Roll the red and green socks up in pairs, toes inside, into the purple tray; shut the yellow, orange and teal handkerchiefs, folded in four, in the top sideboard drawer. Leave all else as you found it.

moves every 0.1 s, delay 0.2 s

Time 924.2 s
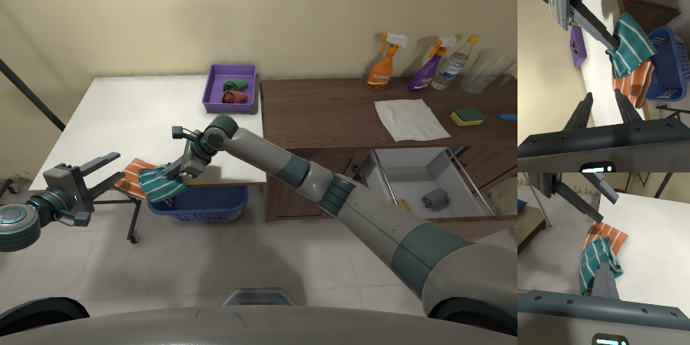C556 R426651352428569500500500600000e549624316 L397635347524541588490591460058e331555244 E500556

L510510453509501498500
L512514455508500498520
L515521462507495498500
L517528470506491498519
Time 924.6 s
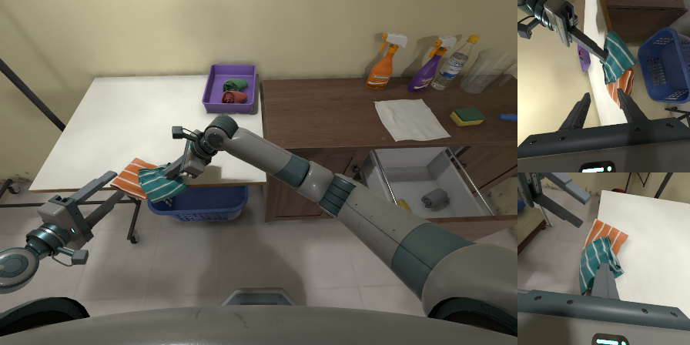C556 R426651352428569500500500600000e549624317 L399639332526531592491595471084e331557243 E500556

L520535479504487499500e513565527
L521538486503485500509e518571530
L519534492501487500500e520562527
L515527495500490500500
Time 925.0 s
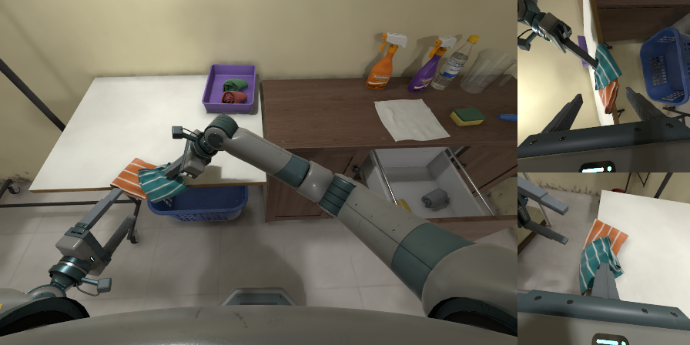C556 R426651352428569500500500600000e549624317 L406650324514524596497597476112e334577250 E500556

L509516497500494501500
hold
hold
hold
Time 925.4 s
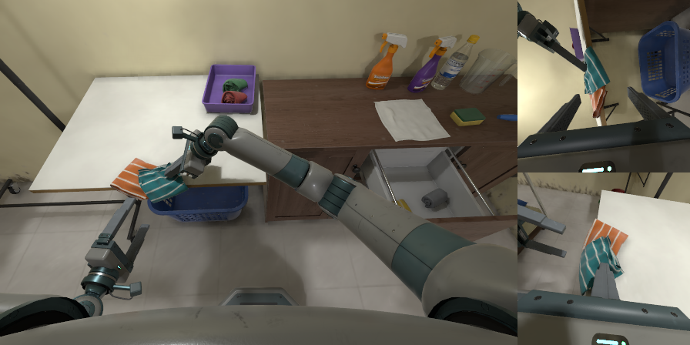C556 R426651352428569500500500600000e549624316 L409658322506524597498597476112e339589255 E500556

L501499505500499500500
L502498511500498499505
L503498518500497499500
L503498524500496500504
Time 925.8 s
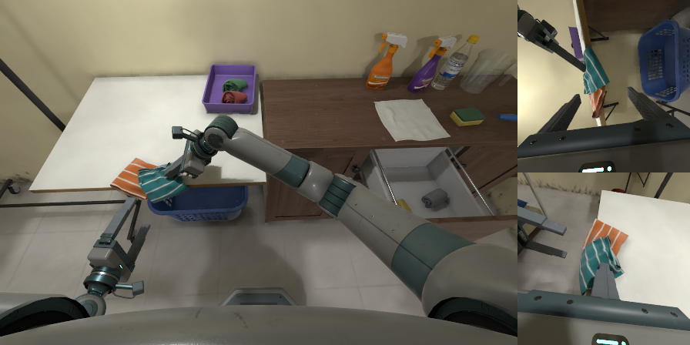C556 R426651352428569500500500600000e549624316 L409658324505524597499597476112e339590256 E500556

L503498528500496500500
L502498529500496500500
L501497529
L501498529
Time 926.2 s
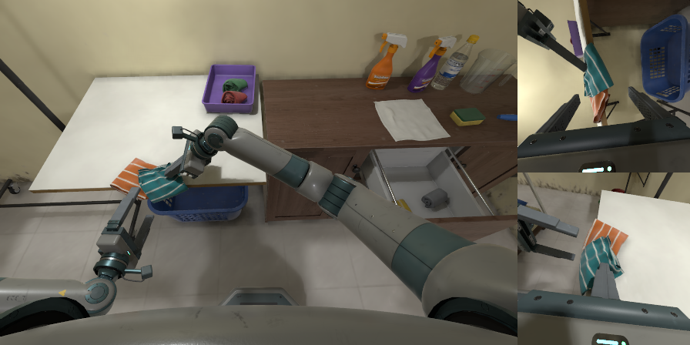C556 R426651352428569500500500600000e549624316 L410657335500524597501597476116e341593260 E500556

L500498529
L501498528e503498515
L501498524
L501497519
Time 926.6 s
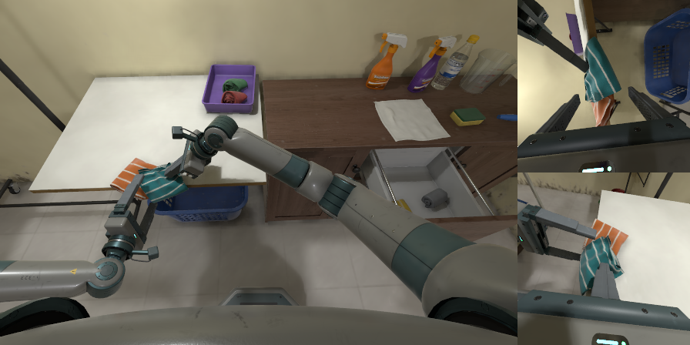C556 R426651352428569500500500600000e549624316 L410657344499524597501597476116e342593264 E500556

L501498510
hold
hold
hold
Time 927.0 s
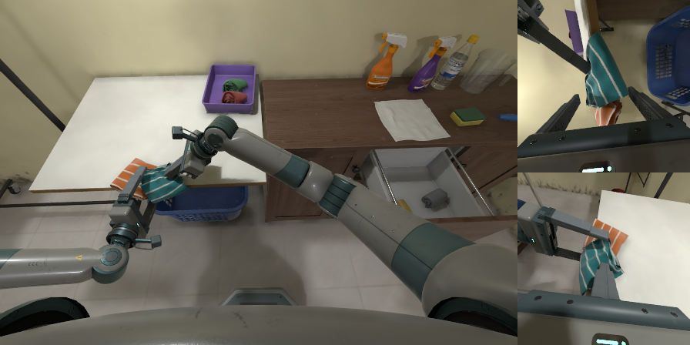C556 R426652352428569500500500600000e549624316 L410657349499524597501597476116e343593266 E500556

L501497499500499501496
L501496499500499501488
L501495498
L501495496500500500492
L501495495
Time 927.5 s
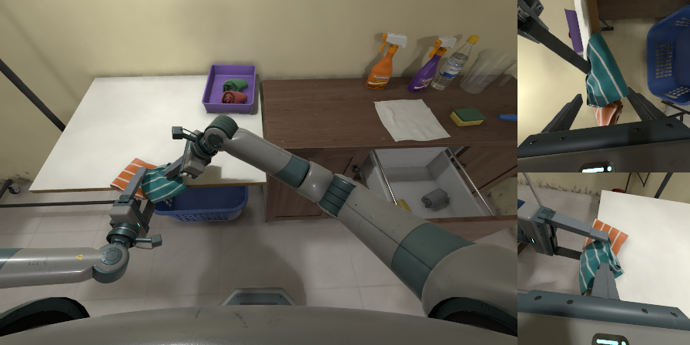C556 R426652352428569500500500600000e549624316 L410656349498524597500597476104e343593266 E500556

L501495494500500500491
L501495494
L501495493500500500491
L501495494
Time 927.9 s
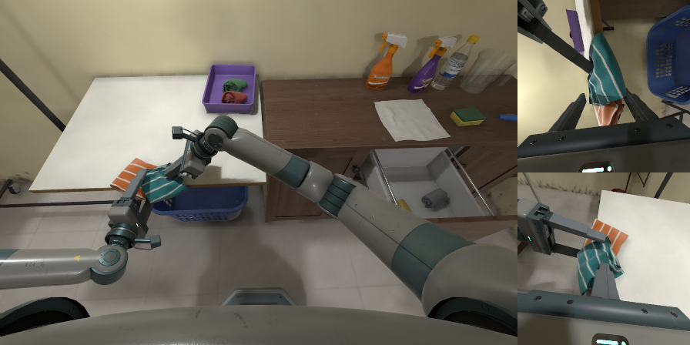C556 R426652352428569500500500600000e549624316 L410655347498524597500597476087e342592265 E500556

L501495494500500500488
L500495495
L500496495500500500488
L500496496
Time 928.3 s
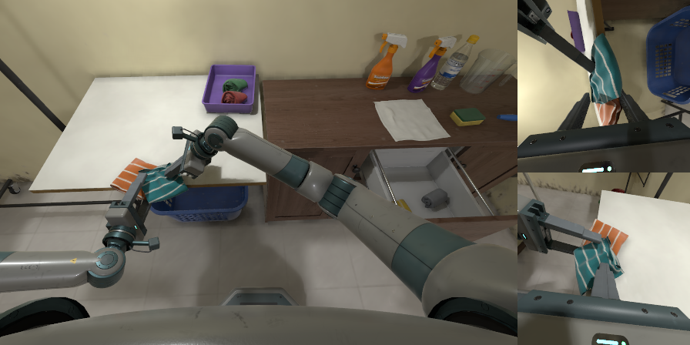C556 R426652352428569500500500600000e549624316 L410654345498524597500597476066e342591264 E500556

L501496497500500500489
L501496497
hold
L501497498
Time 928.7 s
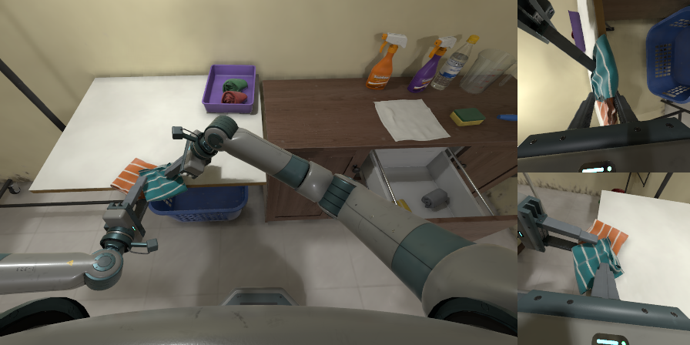C556 R426652352428569500500500600000e549624316 L410653344498525597500597475043e341591264 E500556

hold
hold
hold
L501499498502500500490
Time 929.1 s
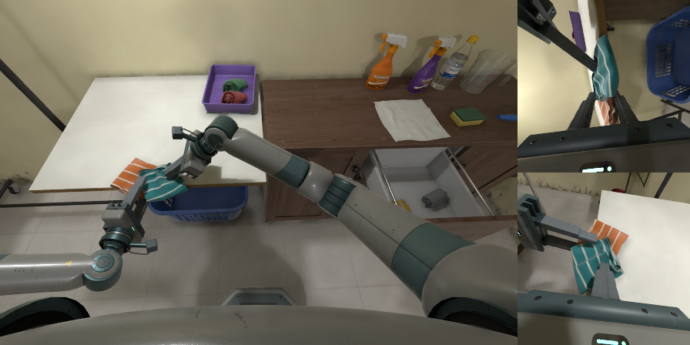C556 R426652352428569500500500600000e549624316 L410652344498525597500597475043e341590264 E500556

L500500497503501500480
L500500497503501500500
L500500498503501501490
L500500498503500501500
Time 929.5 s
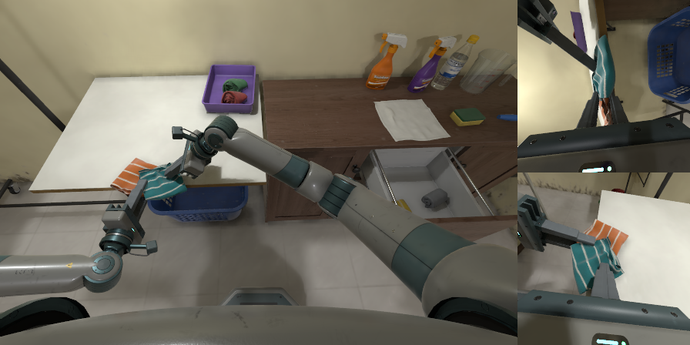C556 R426652352428569500500500600000e549624316 L410652343499522597500597478023e341591263 E500556

L500502498503500500493
L500502498503500500493
L500502497503500500500
hold
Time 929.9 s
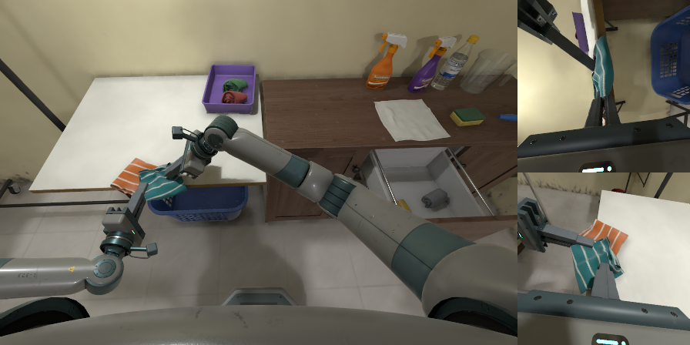C556 R426652352428569500500500600000e549624316 L410653343499519598500598481006e342592263 E500556

hold
hold
hold
R504490499
R509479499500500500514
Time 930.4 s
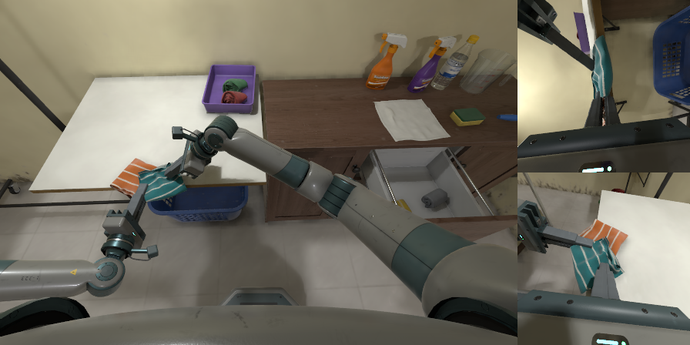C556 R426652352428569500500500600000e549624316 L409653343499517599500599483006e342593263 E500556

R521469501500500500508
R534465502
R545468502
R551472503500500500513
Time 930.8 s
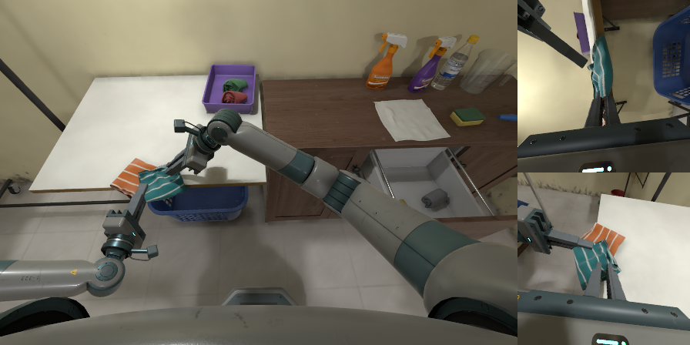C556 R432643353428569501501500600006e554622319 L410653343499517599500599483006e342593263 E500556

R555477503
R557481503500499500504 L501499499
R558486501502495498500
R559489499505491495504
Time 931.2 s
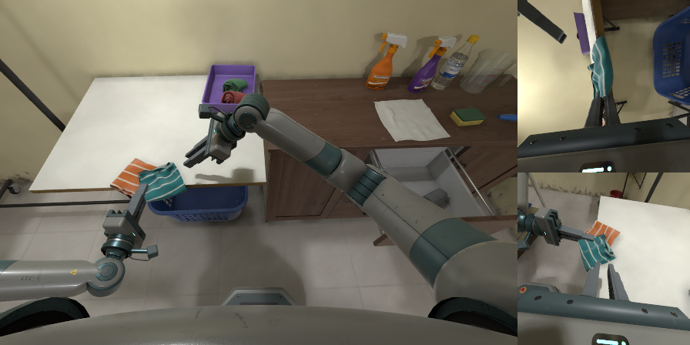C556 R450635354428570501501499600024e570619320 L409653343499517599500599483006e342593263 E500556

R560491498508487492500
R561492499510486491504
R562493498510485491500
R562494498510485490504
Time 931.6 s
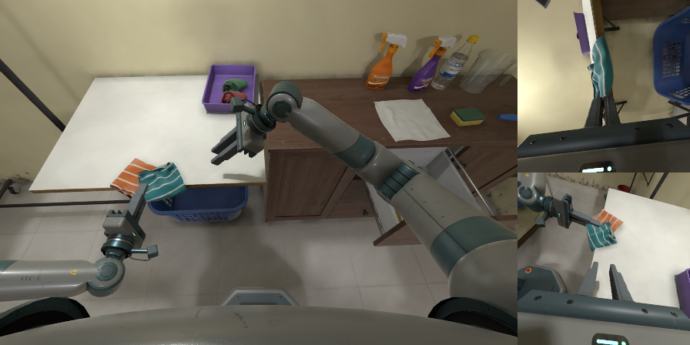C556 R470631354434575499488491599032e586613321 L409653343499517599500599483006e342593263 E500556

R562495498510485490500
R562495499510485490504
R562496499510485490500
R562495499510485490504
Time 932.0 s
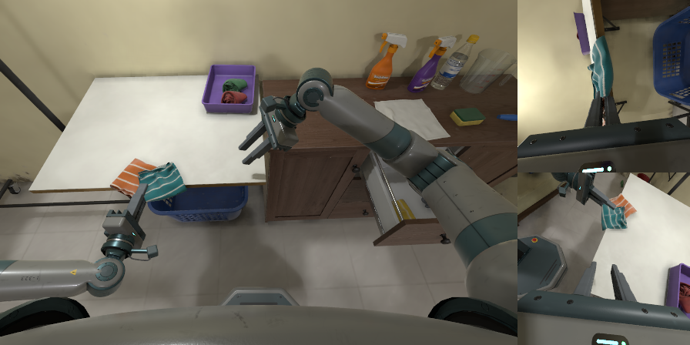C556 R492630354443582498469481593040e601605320 L409653343499517599500599483006e342593263 E500556

R562496499510485490500
R562497499510485491504
R562498499510485491500
R562499499510485490503
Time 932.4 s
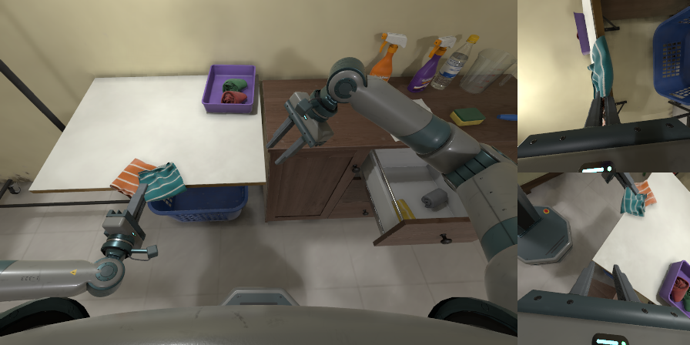C556 R513628354453588499451475583048e615597316 L409653343499517599500599483006e342593263 E500556

R562499500510485490500
R561499500510486490503
R562500499510486490500
R562500498510486491500
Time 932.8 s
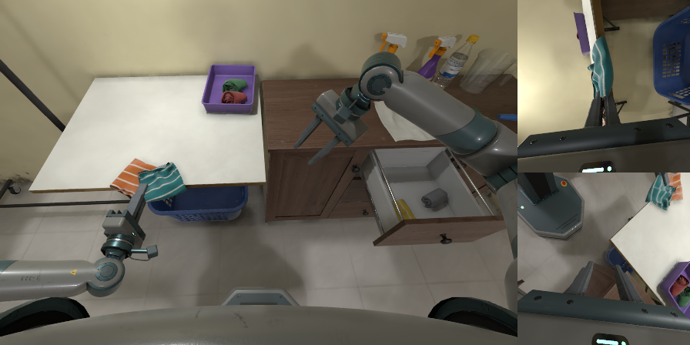C556 R535628354463593503434472569054e628590309 L409653343499517599500599483006e342593263 E500556

R562500497510486491500
R561500497510486491505
R561500496510486490500
R560500495510486490500 L500500499500500500490
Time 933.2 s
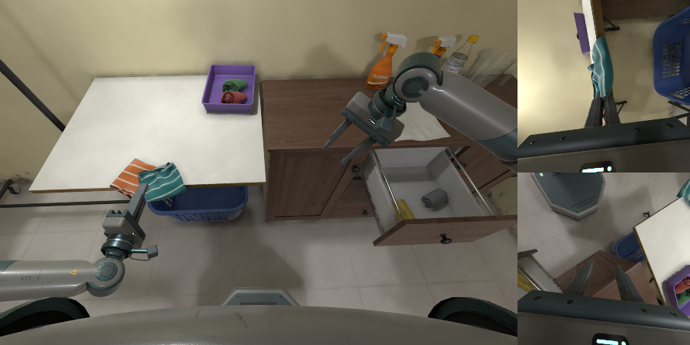C556 R556629354473596509420472553059e641583297 L409653343499517599500599483006e342593263 E500556

R561500494510486490500
R560500493510486491505 L500500499
R560500493510486491500
R560500492510486491500
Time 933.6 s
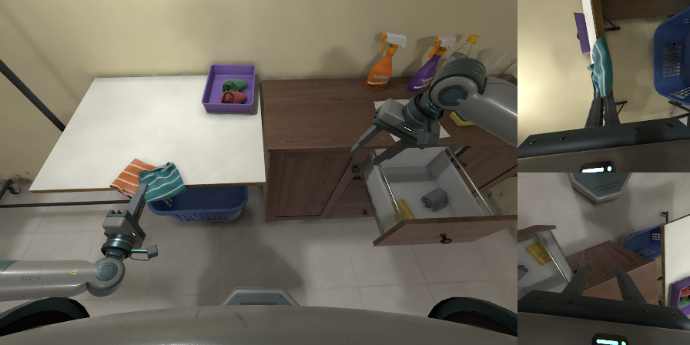C556 R577629352481597517409476535064e651576283 L409653343499517599500599483005e342593263 E500556

R560500491510486491500
R560500491510487491505
R559500491510487491500
R557500491510487491500
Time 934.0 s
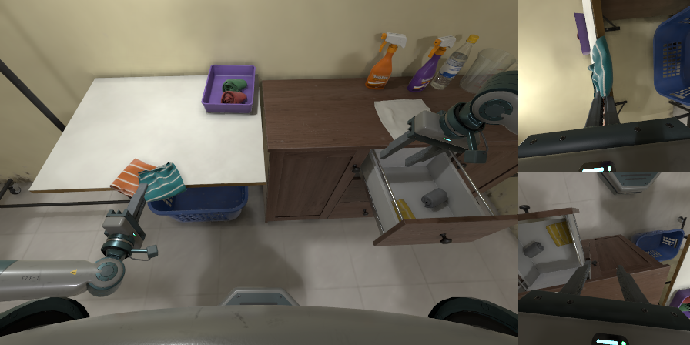C556 R598629349488596526403483517069e660566265 L409653343499517599500599483005e341593263 E500556

R549500492509488492500
R537500493507491494500
R522499496504495496500
R510499498502498498504
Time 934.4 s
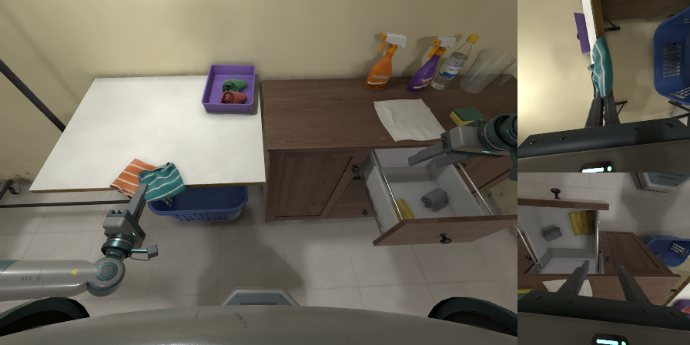C556 R616630347492593535400491501069e663555251 L409653343499517599500599483005e341593263 E500556

hold
R500499499500500500497
hold
hold
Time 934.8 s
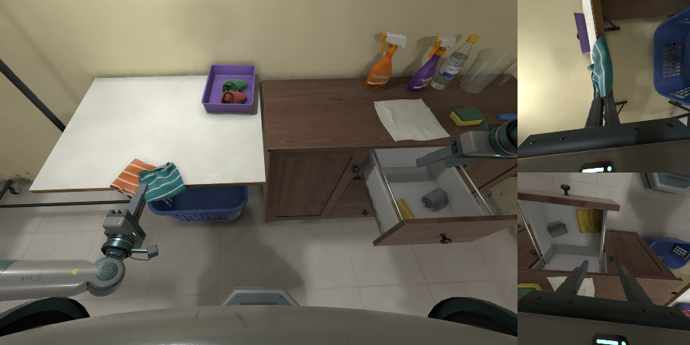C556 R618630347493593537400493499070e664553248 L409653343499517599500599483005e341593263 E500556

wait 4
R499499500
hold
hold
R499499499
hold
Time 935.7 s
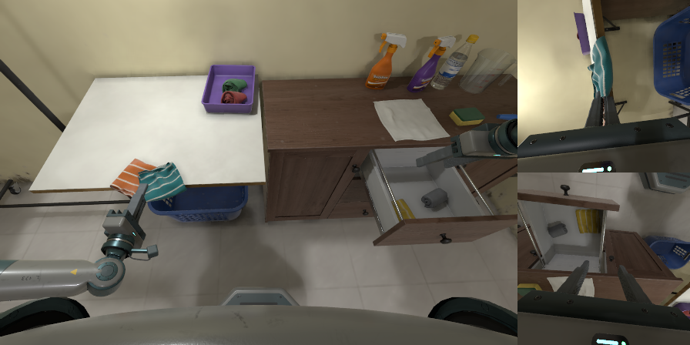C556 R618630347493593536400493499070e664553249 L409653343499517599500599483005e341593263 E500556

hold
L498498500498502500500
L496495500495504500500
L493491500492507500500
L491488501490509500500
L491487501488510501500
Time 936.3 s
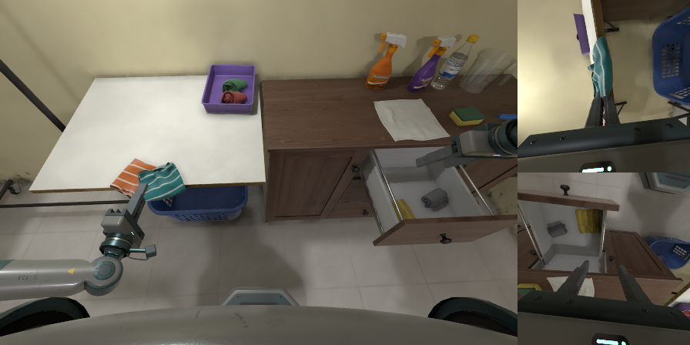C556 R618630347493593536400493499070e664553249 L408652343502520598499598480005e339588262 E500556

L491486502487510501500
L492486502486509502500
L491486503485509502500
L492487504485508503500
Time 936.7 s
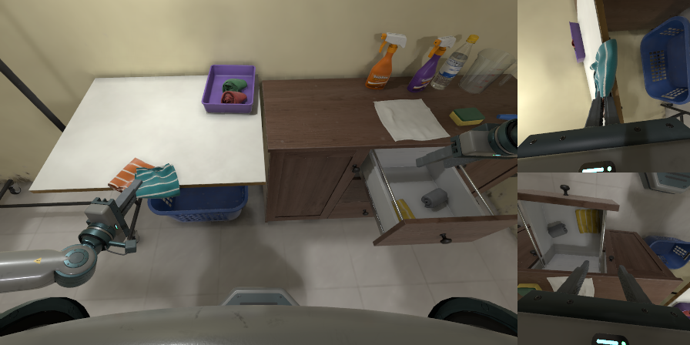C556 R618630347493593536400493499070e664553249 L405648344512534593495594466005e333573256 E500556

L493487504485508503500
L494487505485508503500
L496487505485508503500
L498486506485506503500
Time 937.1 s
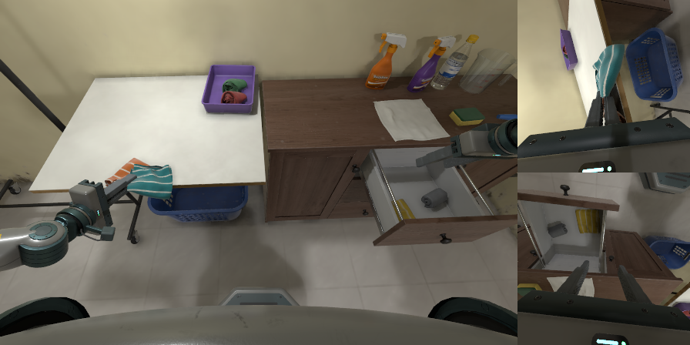C556 R618630347493593536400493499070e664553249 L402644346519551584488586451005e331561250 E500556

L499486506485504503500
L500487507485502504500
L501487507484501504500
L502488507484501505500
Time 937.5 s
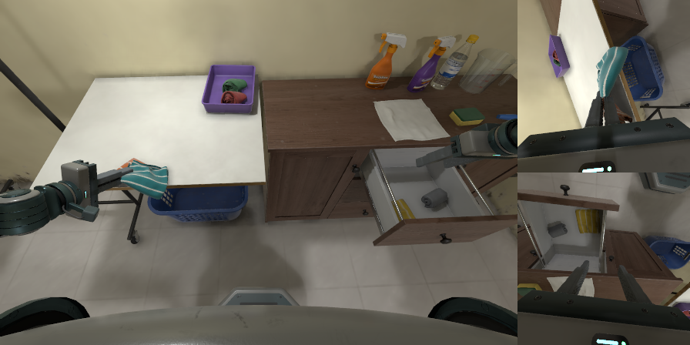C556 R618630347493593536400493499070e664553249 L401640348522566572481575437005e330557249 E500556

L503488507484501505500
L504488508484501505500
L505487509484501505500
L505489507487501504500
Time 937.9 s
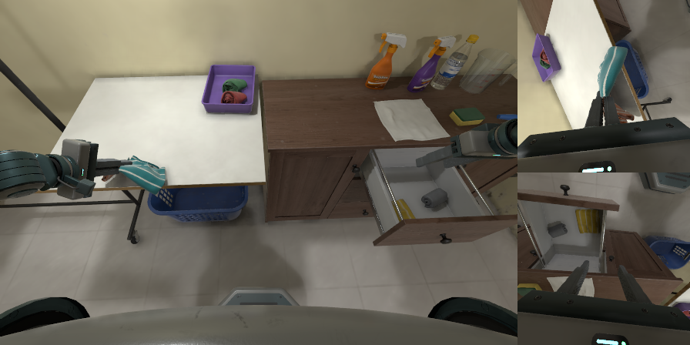C556 R618630347493593536400493499070e664553249 L402635352518579558476561425005e331558257 E500556

L504491505490501503500
L503495502494500502500
hold
L500498500
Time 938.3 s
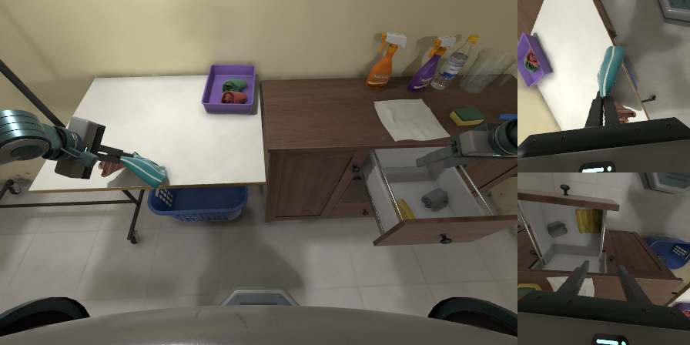C556 R618630347493593536400493499070e664553248 L403632354515588546472548417005e333559265 E500556

hold
hold
hold
hold
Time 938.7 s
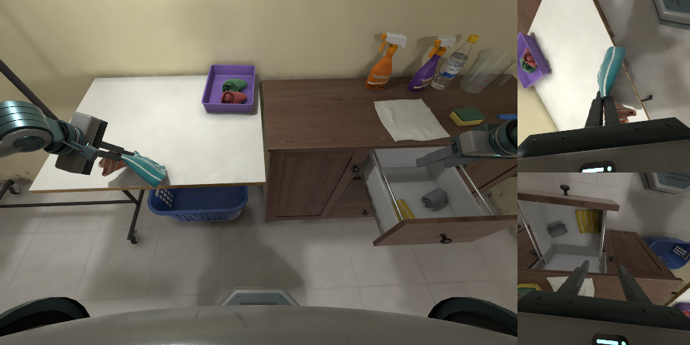C556 R618630347493593536400493499070e664553248 L404631355515588544472547416005e333559266 E500556

hold
L499500499
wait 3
L501499502497500501500
L503497505494499502500e505499520
L505495510489498503500
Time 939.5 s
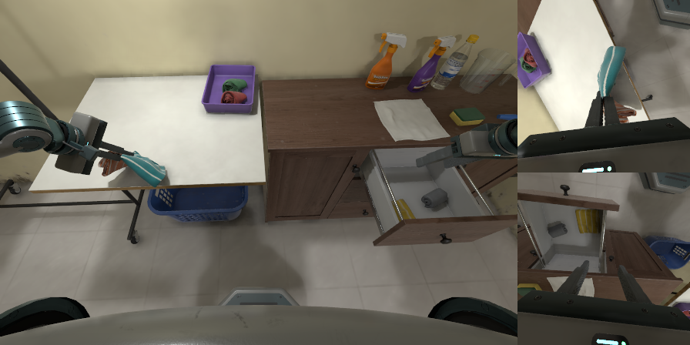C556 R618630347493593536400493499070e664553249 L404632355514589544472546416005e334559267 E500556

L506493513486497504500
L507491514483497505500
L507489513483497505500
L506487512482497505500
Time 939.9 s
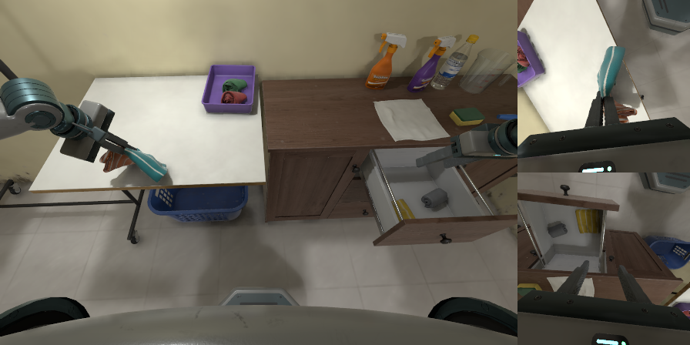C556 R618630347493593536400493499070e664553249 L405630359510595530473532409005e338559280 E500556

L505485511483497505500
L504483511486497504500
L504481511490496503500
L504479510492495502500
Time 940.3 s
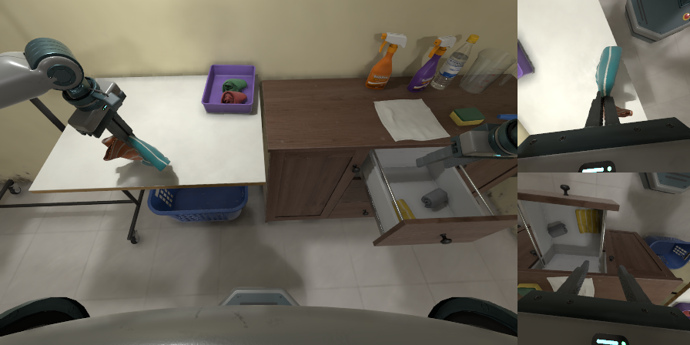C556 R618630346493593536400493499070e664553248 L407625364504599511475511404005e346557295 E500556

L503478509493495502500
L502478508494495502500
Re500503502 L502478507494495502500e513488518
L501480506495496501500
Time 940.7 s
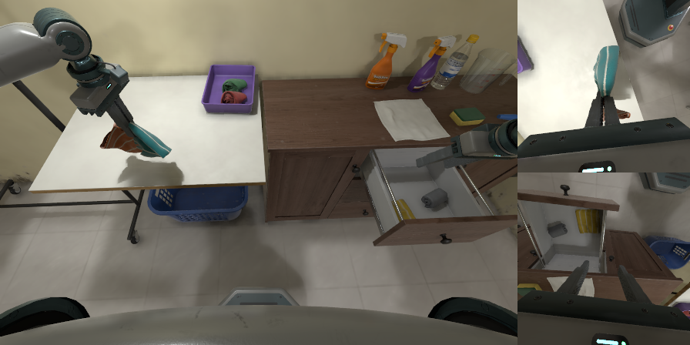C556 R618630346493593536400493499070e664553248 L409618367501600501481502402005e351555303 E500556

L500484503496497501500
L500490501
hold
hold
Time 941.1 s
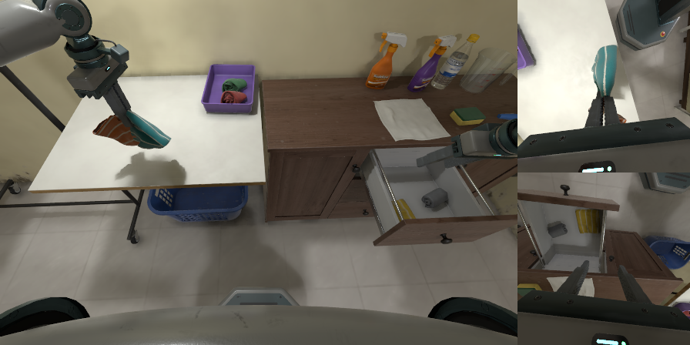C556 R618629346493593536400493499070e663553248 L409612369500600497485497401005e353551307 E500556

L499499499
hold
hold
hold
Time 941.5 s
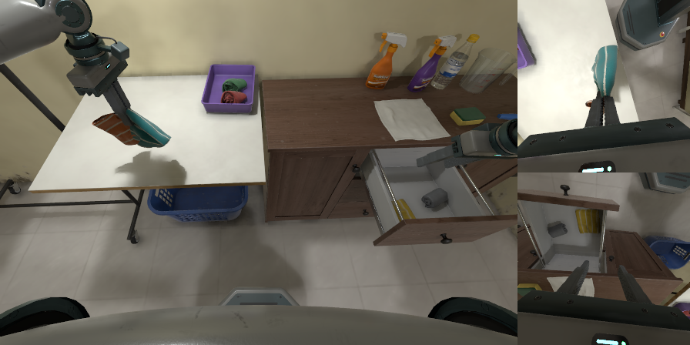C556 R618629346493593536400493499070e664553248 L409612369500600496485496401005e354551307 E500556

hold
hold
hold
hold
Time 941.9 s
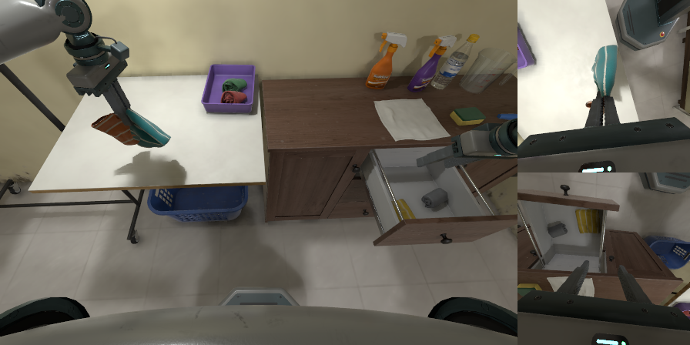C556 R618629346493593536400493499070e664553248 L409612369500600496485496401005e354551307 E500556

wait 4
L504499503503499499500
L509499508506499499500
L515499515511499498500
L521500520514499498500
L524499522517498498500
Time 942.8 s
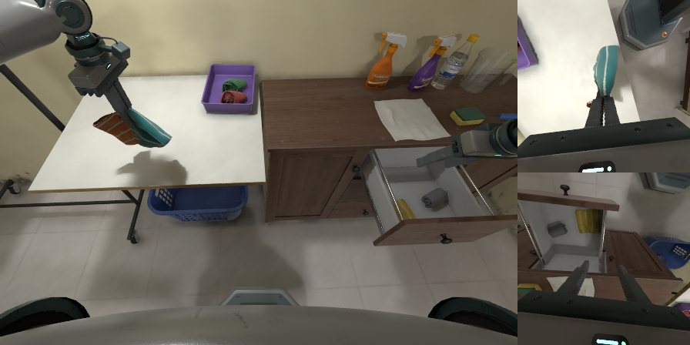C556 R618629346493593536400493499070e664553248 L411612371500600501486501401005e354551307 E500556

L525499523517498498500
L526498523518498498500
L527498522517499497500
L528497521516499497500
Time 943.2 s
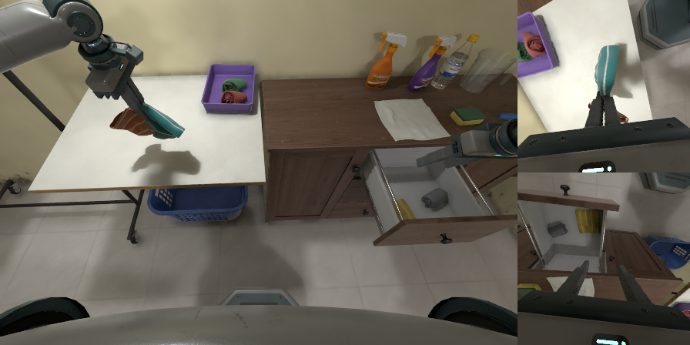C556 R618629346493593536400493499070e664553248 L419612379502598520488520403005e355553309 E500556

L529495521514499498500e512503513
L529493521513498498500e514501515
L529492520512498499500
L529490519511499499500
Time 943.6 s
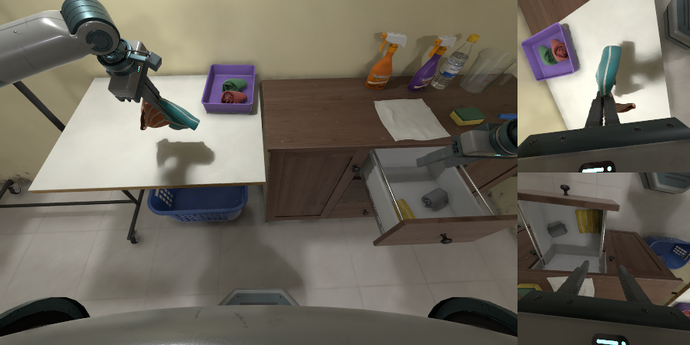C556 R618629346493593536400493499070e664553248 L429611387504593538490538408005e358555312 E500556

L529489518511499499500
L528487518510499499500
L527487516510499499500
L523488514509499499500
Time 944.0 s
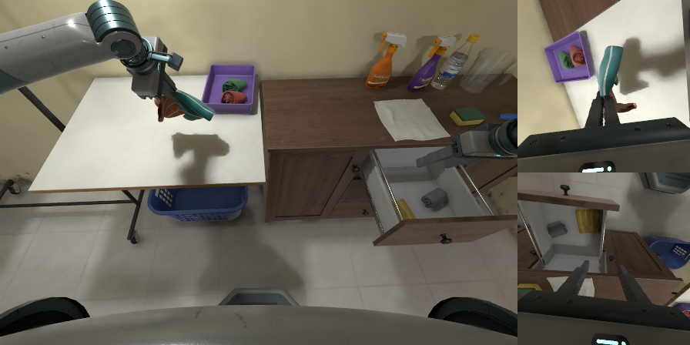C556 R618630346493593536400493499070e663553248 L441608395504586551492551414005e364555318 E500556

L518491510507499499500
L510494505
hold
L500498499501500499500
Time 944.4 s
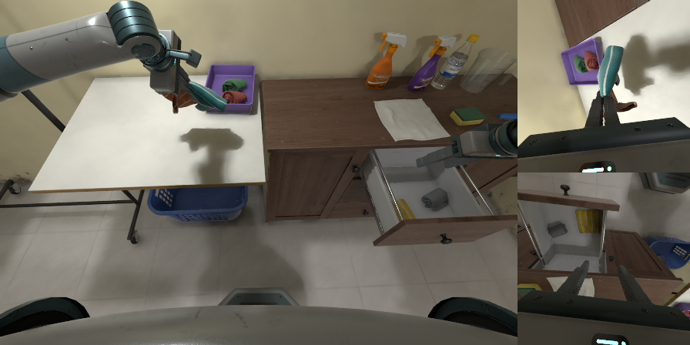C556 R618630346493593536400493499070e663553248 L447605399504582557494558418005e369556322 E500556

hold
hold
hold
hold
